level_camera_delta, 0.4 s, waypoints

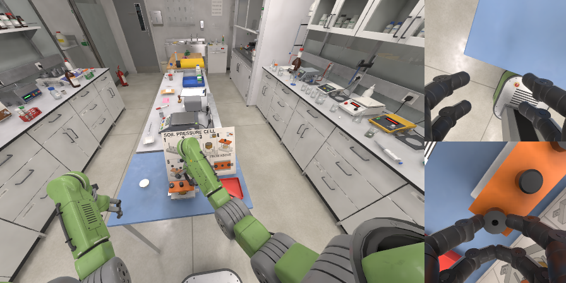R -98 673 416, 0 100 0, -73 0 69, 19, tips 19 -17 145, 18 18 145, -18 4 141, -18 -4 141. L -448 658 230, 0 100 0, 90 0 44, 56, tips 18 37 147, 18 -36 146, -18 -36 146, -18 36 146. Base. Camera 767, 0 68 73, 100 0 0

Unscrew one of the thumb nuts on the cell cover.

R485499504500394500485t499538476i500449461m500462469r500537470 L500500500500500500501t500500500i500500500m500500500r500500500 B500500500
